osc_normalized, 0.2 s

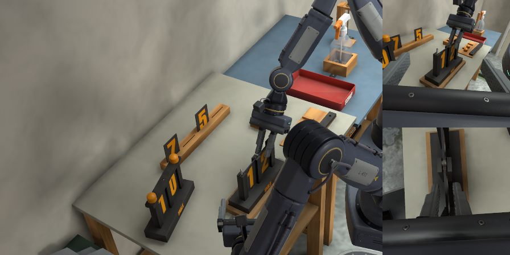R 427 39 128, 13 52 -85, 97 -24 0, 20. L 373 334 240, 29 -95 -12, -96 -29 0, 110. Base. Camera 56 1143 1259, 36 -67 -65, -92 -37 -13

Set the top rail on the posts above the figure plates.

[0.002, -0.008, 0.018, 0.000, 0.000, 0.000, 0.64, 0.000, 0.000, 0.000, 0.000, 0.000, 0.000, -1.00, 0.000, 0.000, 0.000]
